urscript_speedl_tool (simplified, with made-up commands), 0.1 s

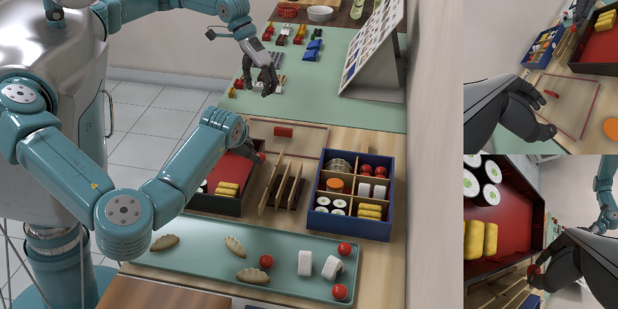R 48 699 1042, 61 77 21, -33 0 95, 10, tips 15 28 124, 15 63 125, 7 44 69. L 65 679 1337, 0 100 0, -72 0 69, 40, tips 15 -20 124, 21 -74 125, 4 -74 125. Base. Camera 1590, 0 55 83, 100 1 0

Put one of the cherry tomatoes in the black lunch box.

right: speedl(in_tool([-0.047, 0.226, 0.041, -0.31, 0.01, -0.38]), a=5)
right: rq_move(255)
right: set_thumb([0.000, 0.000, 0.000])
right: set_index([0.000, 0.000, 0.000])
right: set_middle([0.000, 0.000, 0.000])
left: speedl(in_tool([0.000, 0.000, 0.000, 0.00, 0.00, 0.00]), a=5)
left: rq_move(149)
left: set_thumb([0.000, 0.000, 0.000])
left: set_index([0.000, 0.000, 0.000])
left: set_middle([0.000, 0.000, 0.000])
set_base([0.000, 0.000, 0.00])
